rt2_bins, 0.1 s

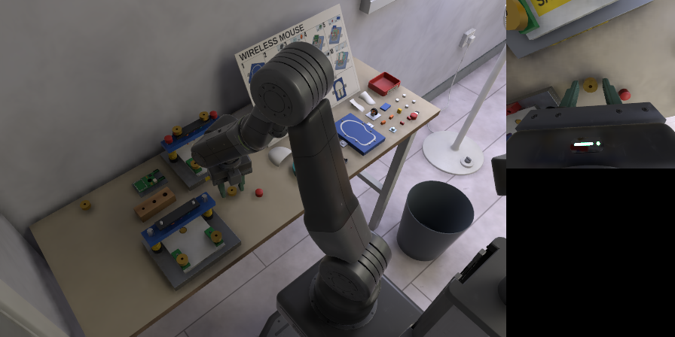R 460 42 21, 0 0 -100, -25 -97 0, 44. Base. Camera -125 396 945, 51 -38 -77, -62 -79 -2

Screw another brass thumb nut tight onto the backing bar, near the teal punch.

0 128 128 129 128 128 128 245 128 128 128
